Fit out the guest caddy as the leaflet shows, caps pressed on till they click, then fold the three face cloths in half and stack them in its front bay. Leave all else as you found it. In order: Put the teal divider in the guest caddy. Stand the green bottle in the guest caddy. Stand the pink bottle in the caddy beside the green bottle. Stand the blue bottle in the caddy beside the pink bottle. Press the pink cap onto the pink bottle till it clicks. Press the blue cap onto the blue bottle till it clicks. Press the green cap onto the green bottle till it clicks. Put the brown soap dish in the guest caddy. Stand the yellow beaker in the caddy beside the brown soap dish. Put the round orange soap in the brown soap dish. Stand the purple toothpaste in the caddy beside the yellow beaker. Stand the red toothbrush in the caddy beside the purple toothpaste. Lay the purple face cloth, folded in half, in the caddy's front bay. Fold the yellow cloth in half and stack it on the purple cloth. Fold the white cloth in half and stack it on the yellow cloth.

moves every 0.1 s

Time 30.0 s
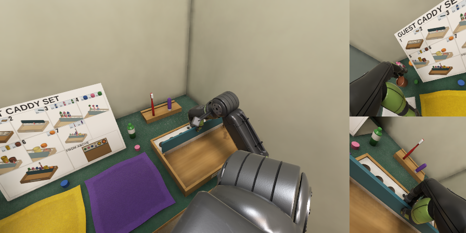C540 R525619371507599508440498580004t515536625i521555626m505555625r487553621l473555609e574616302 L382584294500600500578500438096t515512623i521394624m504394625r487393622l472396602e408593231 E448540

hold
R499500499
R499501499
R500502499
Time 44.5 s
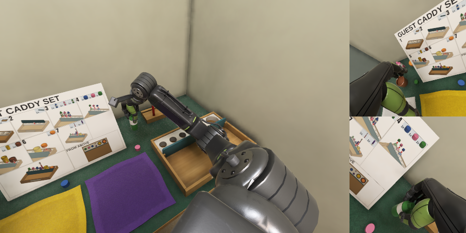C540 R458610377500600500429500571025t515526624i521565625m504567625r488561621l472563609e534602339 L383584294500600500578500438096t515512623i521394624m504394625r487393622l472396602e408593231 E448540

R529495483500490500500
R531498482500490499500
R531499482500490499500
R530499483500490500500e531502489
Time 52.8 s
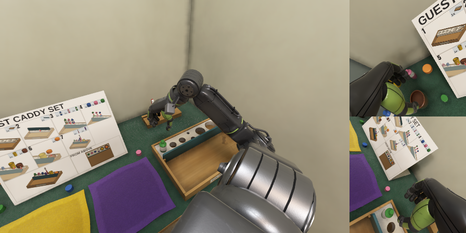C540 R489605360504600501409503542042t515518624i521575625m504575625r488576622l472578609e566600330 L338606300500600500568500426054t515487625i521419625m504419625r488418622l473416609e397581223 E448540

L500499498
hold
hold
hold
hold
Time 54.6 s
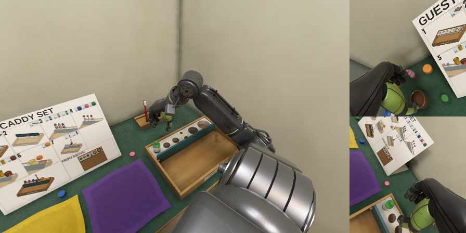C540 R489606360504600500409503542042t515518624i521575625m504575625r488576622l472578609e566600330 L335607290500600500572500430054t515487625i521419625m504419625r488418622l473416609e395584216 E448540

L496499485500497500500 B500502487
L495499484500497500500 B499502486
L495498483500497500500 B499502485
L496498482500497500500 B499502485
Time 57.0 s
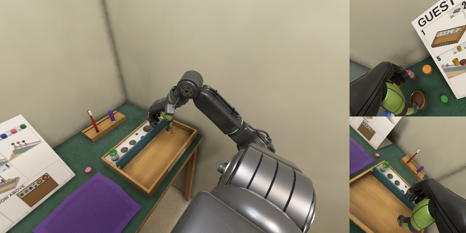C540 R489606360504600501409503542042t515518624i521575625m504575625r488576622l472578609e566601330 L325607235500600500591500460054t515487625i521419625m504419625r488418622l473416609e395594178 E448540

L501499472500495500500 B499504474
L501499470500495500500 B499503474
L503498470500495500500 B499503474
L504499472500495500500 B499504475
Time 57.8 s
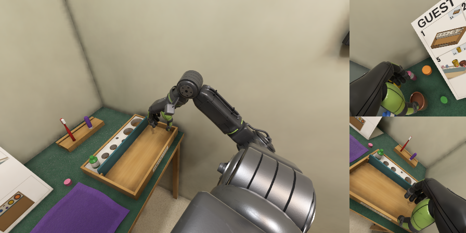C540 R489606360504600501409503542042t515518624i521575625m504575625r488576622l472578609e566600331 L327607211500600501597500474054t515487625i521419625m504419625r488418622l473416609e401595161 E448540

L506499472499495500500 B499503475
L507498473500495500500 B499504475
L507498473500495500500 B499504475
L507499473500495500500 B499504476
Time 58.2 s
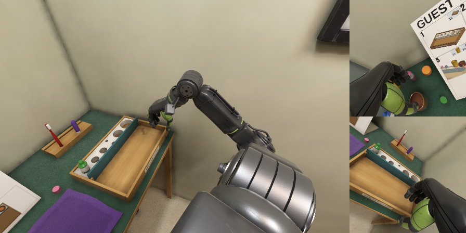C540 R489606360504600501409503542042t515518624i521575625m504575625r488576622l472578609e565600331 L329606198500600500598500482054t515487625i521419625m504419625r488418622l473416609e406594152 E448540

L507500474500496500500 B500503476
L507499475500496500500 B500503476
L508499476499496500500 B499503477
L509498476499495500500e512498485 B499503477
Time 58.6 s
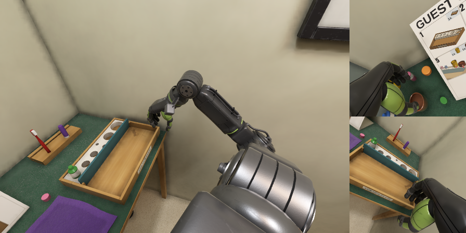C540 R489606360504600501409503542042t515518624i521575625m504575625r488576622l472578609e566600331 L332607187500600500599500488054t515487625i521419625m504419625r488418622l473416609e411595145 E448540

L509498476500495500500e512499486 B499503477
L509499477500496500500 B500503478
L509500478500496499500 B500503479
L508499479500496499500 B499503479
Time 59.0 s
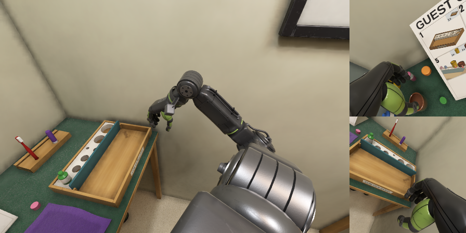C540 R489606360504600501409503542042t515518624i521575625m504575625r488576622l472578609e565601331 L336607177500600501600500495054t515487625i521419625m504419625r488418622l473416609e416595140 E448540

L508499480500496500500 B499503479
L510499479499496500500 B499503480
L510499480499496500500 B500503481
L509499482500497500500 B500502482
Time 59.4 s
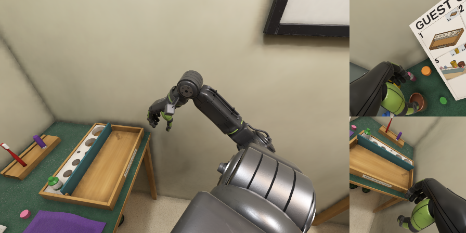C540 R489606360503600501409503542042t515518624i521575625m504575625r488576622l472578609e565601331 L339606168499600500600501501054t515487625i521419625m504419625r488418622l473416609e420598138 E448540

L508500483500497500500 B500502483
L509499484500497500500e509502494 B499502483
L509499484500497500500 B499503483
L509499484500497500500 B499502484
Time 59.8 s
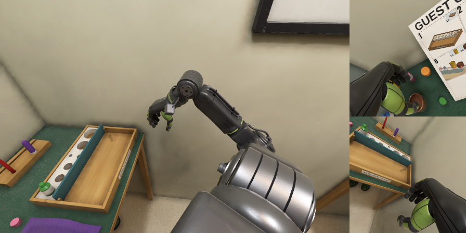C540 R489606360504600501409503542042t515518624i521575625m504575625r488576622l472578609e565600331 L343606161499600500600501505054t515487625i521419625m504419625r488418622l473416609e425599136 E448540

L508499486500497499500 B500502486
L507499487500497499500 B500502487
L507499489499497500500 B500502487
L507500489499498500500 B499502488
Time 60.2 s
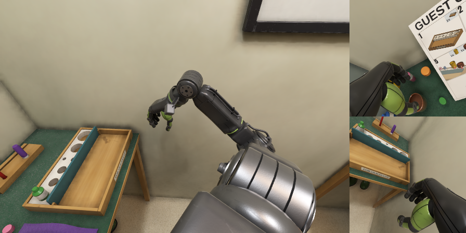C540 R489605360504600501409503542042t515518624i521575625m504575625r488576622l472578609e566600331 L346606156500600500600500510054t515487625i521419625m504419625r488418622l473416609e428601135 E448540

L507499489500498500500 B499502489
L507499490500498500500 B500501489
L506499491500498500500 B500501490
L505499493500498500500 B500501491
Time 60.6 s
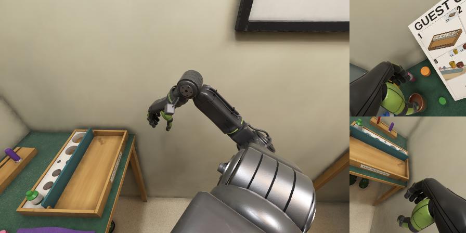C540 R489605360504600501409503542042t515518624i521575625m504575625r488576622l472578609e566600331 L348606152500600500599500513054t515487625i521419625m504419625r488418622l473416609e430603135 E448540

L504499493 B500501493
L504500494500499500500 B500501494
L504500495 B500501494
L503499496500499500500 B500501495
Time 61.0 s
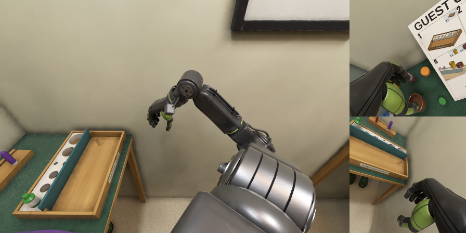C540 R489605360504600501409503542042t515518624i521575625m504575625r488576622l472578609e566600331 L350606149500600500599500514054t515487625i521419625m504419625r488418622l473416609e431604135 E448540

L502499497 B499500496
L502499498
L502499499500499500500 B500500498
hold
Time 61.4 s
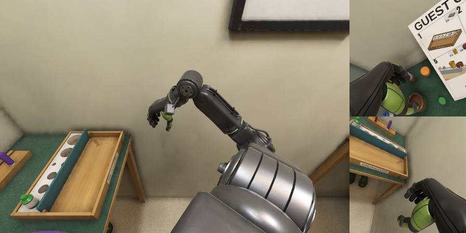C540 R489605360503600501409503542042t515518624i521575625m504575625r488576622l472578609e566600331 L350606148500600500599500515054t515487625i521419625m504419625r488418622l473416609e432604135 E448540

hold
L500499500
hold
L501499500
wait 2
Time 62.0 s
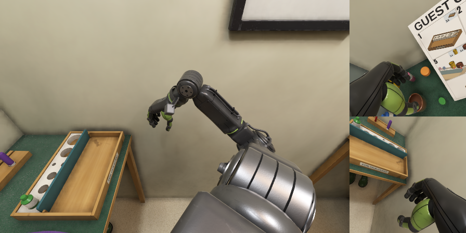C540 R489605360504600501409503542042t515518624i521575625m504575625r488576622l472578609e566600331 L350606148500600500599500515054t515487625i521419625m504419625r488418622l473416609e432604135 E448540

hold
E511500
E533501
E564501
E596502
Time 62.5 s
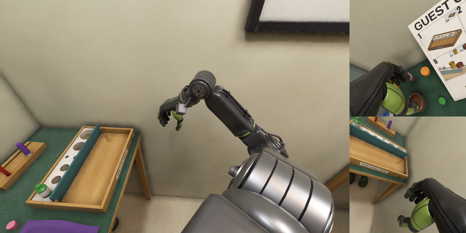C540 R503605361504600500414503552042t515518624i521575625m504575625r488576622l472578609e577600323 L342606166500600500600500504054t515487625i521419625m504419625r488418622l473416609e422604143 E454540

E624503
E645504
E657504
E658504
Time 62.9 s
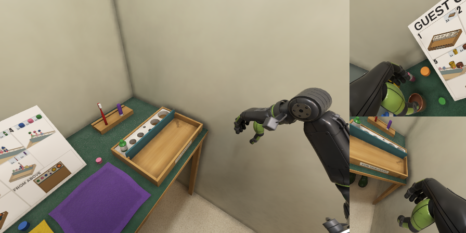C541 R575605338503600498456503590042t515518624i521575625m504575625r488576622l472578609e616600267 L333606262500600500586500449054t515487625i521419625m504419625r488418622l473416609e388604201 E487541

E650504
E632503
E607502
E574502
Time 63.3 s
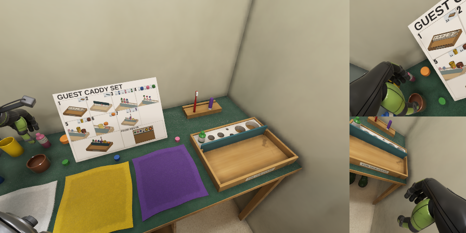C542 R623605278502600497514503599042t515518624i521575625m504575625r488576622l472578609e617600196 L381606352500600500542500409054t515487625i521419625m504419625r488418622l473416609e391603270 E522542

hold
hold
hold
hold
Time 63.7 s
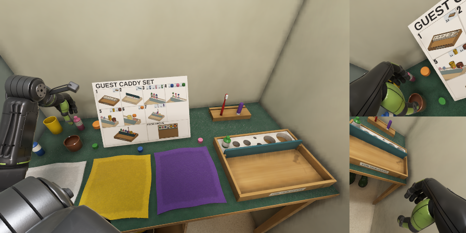C542 R629605260501600497528503596042t515518624i521575625m504575625r488576622l472578609e611600180 L399606367500600500529500404054t515487625i521419625m504419625r488418622l473416609e398603285 E530542

hold
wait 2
L498500503t500498500i500501500m500501500r500502500l500502500
L494502508t500493500i500503500m500502500
L489504516t500497500i500501500m500501500
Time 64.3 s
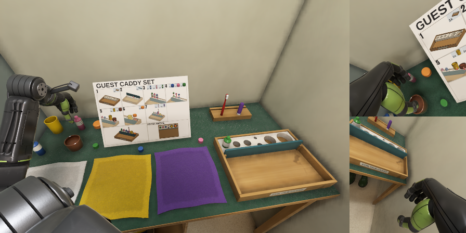C542 R629605260501600497528503596042t515518624i521575625m504575625r488576622l472578609e611600180 L398606369500600500529500404051t515486625i521420625m504419625r488419622l473418609e398603286 E530542

L484506522t500493499i500504499m500503499
L481507525t500503500i500499500m500501500
L481508526500499500500t500503500i500499500
L481507526
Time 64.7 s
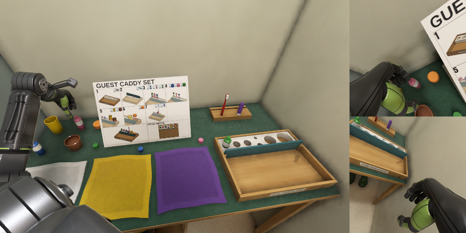C542 R629605260501600497528503596042t515518624i521575625m504575625r488576622l472578609e611600180 L390610381501600499530499405049t515485624i521421625m504421625r488420622l473418609e397598291 E530542

L481507526
L481510525
L482513523501499501500
L487515518
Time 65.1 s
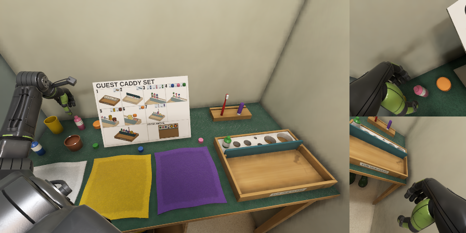C542 R629605260501600497528503596042t515518624i521575625m504575625r488576622l472578609e611600179 L382615391500600499531499405050t515485624i521420625m504421625r488420622l473418609e397593297 E530542

L491516512
L495518507
L498518504
L499515501
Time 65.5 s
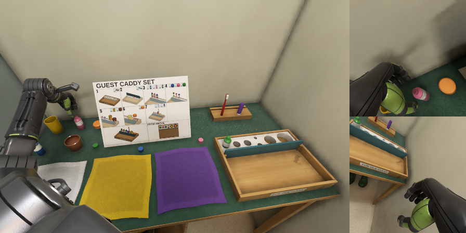C542 R629605260501600497528503596042t515518624i521575625m504575625r488576622l472578609e611600179 L380623394500600500530500405050t515485624i521420625m504421625r488420622l473418609e398593299 E530542

L500511500
L500506499
hold
hold
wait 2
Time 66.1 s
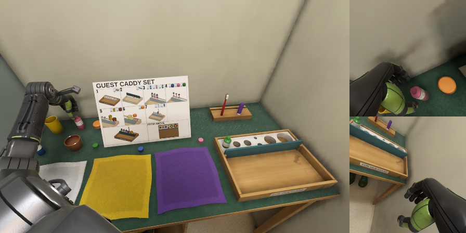C542 R629605260501600497528503596042t515518624i521575625m504575625r488576622l472578609e611600179 L379626394500600500531500405050t515485624i521420625m504421625r488420622l473418609e399595299 E530542

hold
L501497499
hold
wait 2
L500502500t500497500i500504500m500503500r500504500l500503500
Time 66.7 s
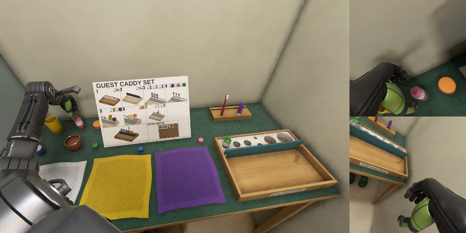C542 R629605260501600497528503596042t515518624i521575625m504575625r488576622l472578609e611600179 L380625394500600500531500405050t515485624i521420625m504421625r488420622l473418609e399595299 E530542

L499506501t500494500i500503500m500502500
L499509502t500497500i500503500m500503500
L499510502t500493499i500503500m500502500
L499512501t500501500i500501500m500501500
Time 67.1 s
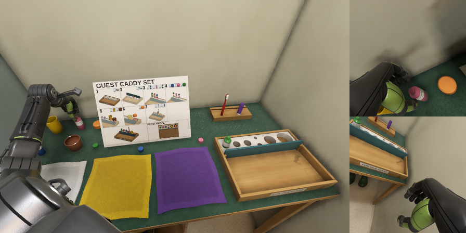C542 R629605260501600497528503596042t515518624i521575625m504575625r488576622l472578609e611600179 L379629395500600500531500405043t515481625i521424625m504424625r488424622l473421609e400595299 E530542

L500513501500500500500
L501513500
L501513499
L500511499
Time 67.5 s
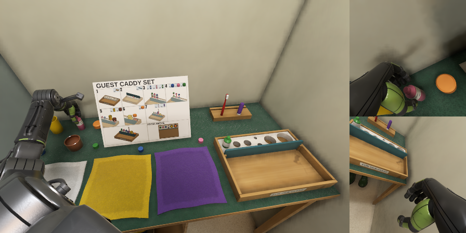C542 R629605260501600497528503596042t515518624i521575625m504575625r488576622l472578609e611600179 L379635396500600500531500405043t515482624i521425625m504424625r488424622l473421609e401597299 E530542

L500508499
L500503499
L501501499
hold
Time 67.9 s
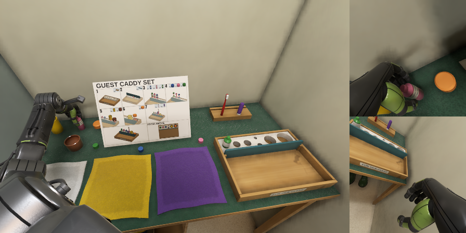C542 R629605260501600497528503596042t515518624i521575625m504575625r488576622l472578609e611600179 L379638395500600500531500405043t515482624i521425625m504424625r488424622l473421609e402598299 E530542

hold
Lt500495500i500505500m500505500r500505500l500504500
hold
Lt500495500i500505500m500505500r500505500l500504500
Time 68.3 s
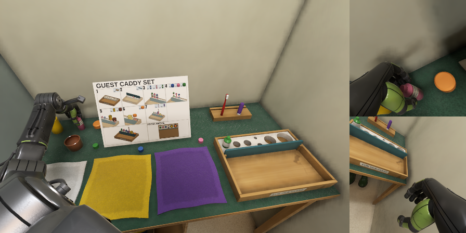C542 R629605260501600497528503596042t515518624i521575625m504575625r488576622l472578609e611600179 L379638395500600500531500405035t515478625i521429625m504429625r488428622l472425609e402598299 E530542

Lt500496500i500505500m500505500r500505500l500504500
Lt500496500i500505500m500505500r500505500l500504500
Lt500496500i500505500m500505500r500505500l500505500
Lt500500499i500505500m500505500r500505500l500505500
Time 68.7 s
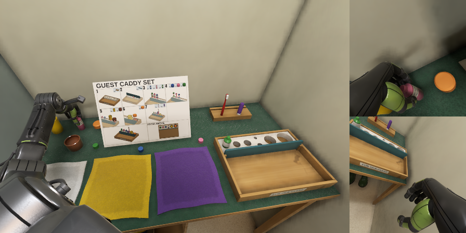C542 R629605260501600497528503596042t515518624i521575625m504575625r488576622l472578609e611600179 L379638396500600500531500405028t515476625i521433626m504433626r488434622l472430609e402598299 E530542

Lt500496499i500501499m500501499r500505500l500507500
Lt500490498i500503499m500501499
Lt501484497i500504499m500501499
Lt501486497i500506499m500503499
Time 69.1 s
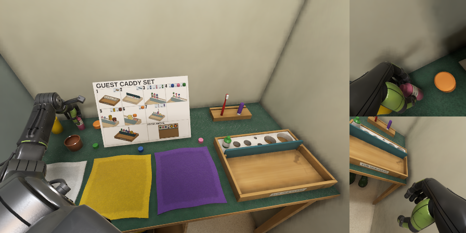C542 R629605260501600497528503596042t515518624i521575625m504575625r488576622l472578609e611600179 L379638395500600500531500405026t515473624i521433626m504432626r488438622l472436609e402598299 E530542

Li499508498m500506498r500501500l500502500
Lt500493498i499507498m500505498
Lr500501500
Li500506499
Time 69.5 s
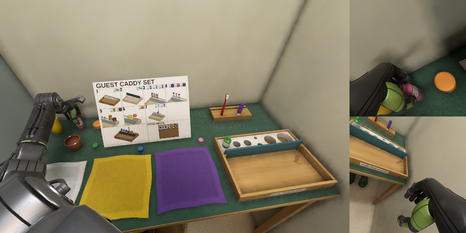C542 R629605260501600497528503596042t515518624i521575625m504575625r488576622l472578609e611600179 L379638395500600500531500405026t515474624i521434625m504433625r488439622l472438609e402598299 E530542

L500498499t501491498i500505499m500504499
L500494499
L500488499
L501479499
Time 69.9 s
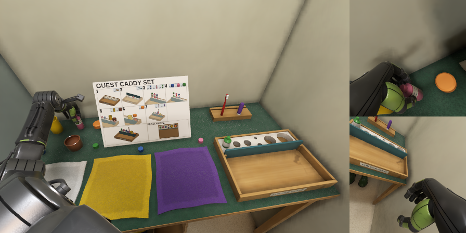C542 R629605260501600497528503596042t515518624i521575625m504575625r488576622l472578609e611600179 L379635395500600500531500405026t515474624i521434625m504433625r488439622l472438609e401597299 E530542

L501472499
L501468499
L502468497
L505470490
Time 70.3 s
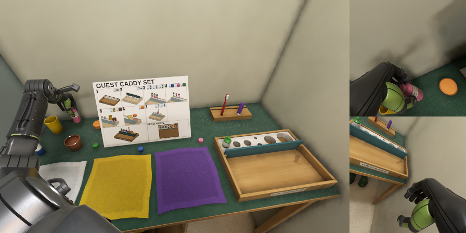C542 R629605260501600496528503596042t515518624i521575625m504575625r488576622l472578609e611600179 L379622395500600500531500405026t515474624i521434625m504433625r488439622l472438609e399594300 E530542

L509475480
L515482469
L519489460t500489498i500506498
L521493455t501487497i500507498m501504499e499521468
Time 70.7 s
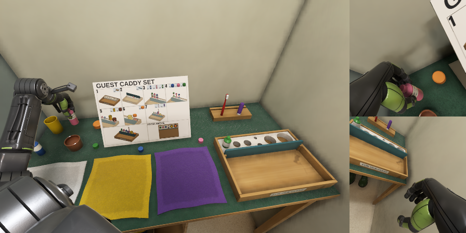C542 R629605260501600496528503596042t515518624i521575625m504575625r488576622l472578609e611600179 L386616381500600501531501405026t515474624i521434625m504433625r488439622l472438609e397599291 E530542

L523493455
L529494460
L535495466499501500500m500505498
L543496476499504500500
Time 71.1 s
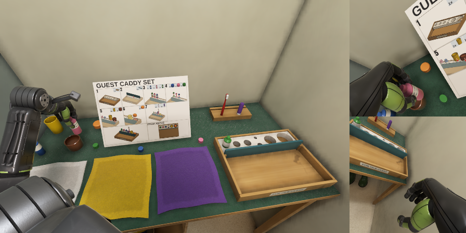C542 R629604260501600497528503596042t515518624i521575625m504575625r488576622l472578609e611600180 L397613366500600501531501405025t515474624i521434625m504433625r488439622l472438609e399606280 E530542

L549497486499506499500
L552497496499506499500
L552498503499506500500
L552498506499506500500
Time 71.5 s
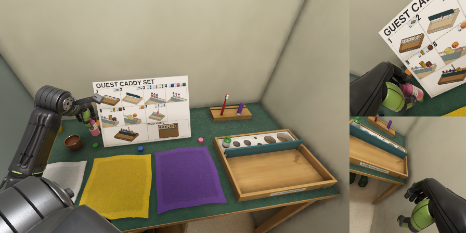C542 R629605260501600497528503596042t515518624i521575625m504575625r488576622l472578609e611600180 L421612364499600500521500402025t515474624i521434625m504433625r488439622l472438609e401608282 E530542

L552499507500505499500
L552499507500505499500
L551498506500506500500
L551498506500506500500
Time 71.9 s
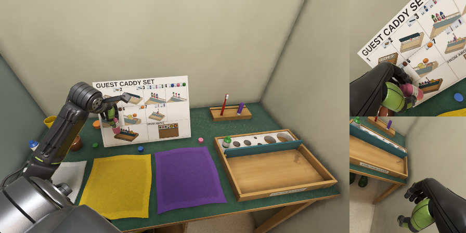C542 R629605260501600497528503596042t515518624i521575625m504575625r488576622l472578609e611599180 L443612366499600500513500401025t515474624i521434625m504433625r488439622l472438609e404606293 E530542

L552498506500505499500
L551498506500505499500
L551498506500506499500
L551498505500506499500
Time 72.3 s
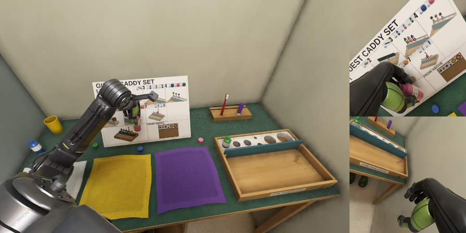C542 R629605260501600496528503596042t515518624i521575625m504575625r488576622l472578609e611599180 L465611369500600500505500400025t515474624i521434625m504433625r488439622l472438609e413605306 E530542

L552498505500505499500
L551499505500505500500
L551498506501506500500
L550498506501506499500t501492498i499505499m500504499
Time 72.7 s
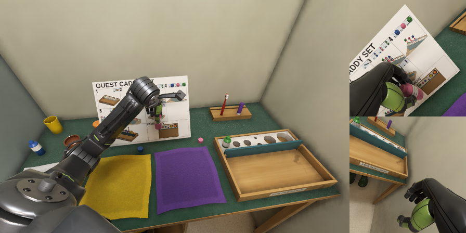C542 R629605260501600496528503596042t515518624i521575625m504575625r488576622l472578609e610599179 L487611371499600500497500400025t515474624i521434625m504433625r488439622l472438609e429605316 E530542

L551498505500505499500
L551498505500505499500
L551498505500506499500
L550498505500506500500t500490498i500506498
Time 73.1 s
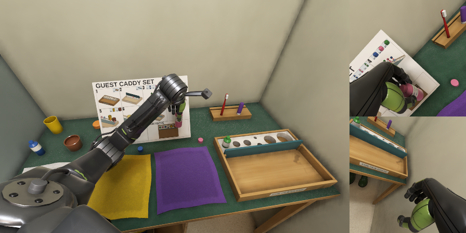C542 R629605260501600496528503596042t515518624i521575625m504575625r488576622l472578609e610599179 L510611374500600499489499401026t515474624i521434625m504433625r488439622l472438609e447605322 E530542

L550498503501505500500t500488498
L548498500501505499500t501487497i500507498
L545499496500505499500t501487497m501505498
L542499493500504499500
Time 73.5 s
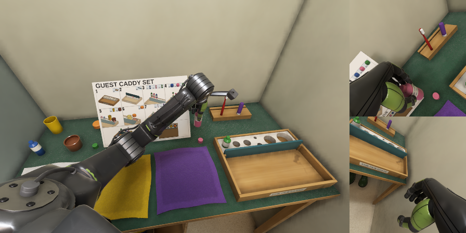C542 R629605260501600497528503596042t515518624i521575625m504575625r488576622l472578609e610600179 L530610373500600499482499402025t515474624i521434625m504433625r488439622l472438609e463602325 E530542

L539498491501504499500t501490498
L537499489500503500500t500492498i499505499m500504499
L537499487500503500500e524488501
L537499485500503499500e519483505
